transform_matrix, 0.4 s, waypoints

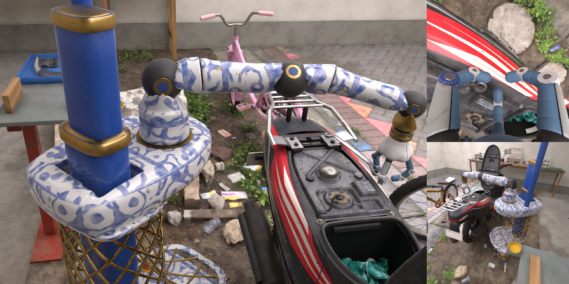R 463 -511 14, 3 7 -100, -48 -87 -7, 28, tips 0 -22 132, 19 11 132, -19 11 133. Base. Camera -672 -775 705, 68 55 -49, 64 -76 3
matrix: 0.875 -0.484 0.032 0.463 -0.485 -0.872 0.068 -0.511 -0.005 -0.075 -0.997 0.014; gripper: 0.028; thumb: 0.000 -0.022 0.132; index: 0.019 0.011 0.132; middle: -0.019 0.011 0.133
base: 0.000 0.000 0.000

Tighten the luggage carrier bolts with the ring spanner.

matrix: 0.874 -0.485 0.030 0.447 -0.485 -0.872 0.066 -0.505 -0.006 -0.072 -0.997 0.014; gripper: 0.029; thumb: 0.000 -0.022 0.133; index: 0.020 0.011 0.132; middle: -0.020 0.011 0.133
